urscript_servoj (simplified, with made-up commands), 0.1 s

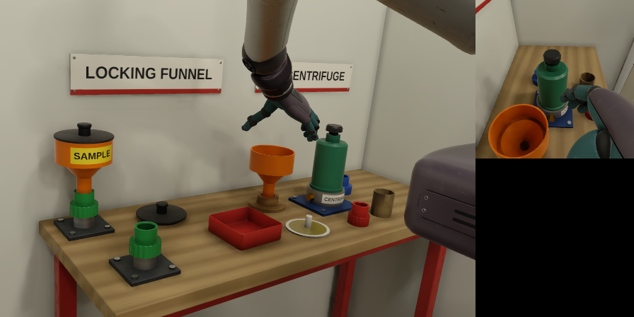R joints -47 69 -63 96 21 27 116, 624 -91 204, 56 -12 -82, -26 -97 -3, 96, tips 15 -23 117, 21 117 118, 4 118 119, -12 118 115, -28 115 94. Torso joints 830. Base. Camera -126 599 408, 76 -60 -26, -60 -80 9
servoj([-0.8252, 1.2045, -1.1027, 1.6784, 0.3669, 0.4758, 2.0181])
rq_move(0)
set_thumb([0.015, -0.023, 0.117])
set_index([0.021, 0.117, 0.118])
set_middle([0.004, 0.118, 0.119])
set_ring([-0.012, 0.118, 0.115])
set_little([-0.028, 0.115, 0.094])
set_torso([0.830])
set_base([0.000, 0.000, 0.0000])

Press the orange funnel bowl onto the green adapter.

servoj([-0.7636, 1.2669, -1.1088, 1.6534, 0.3820, 0.4059, 2.0365])
set_little([-0.028, 0.115, 0.095])
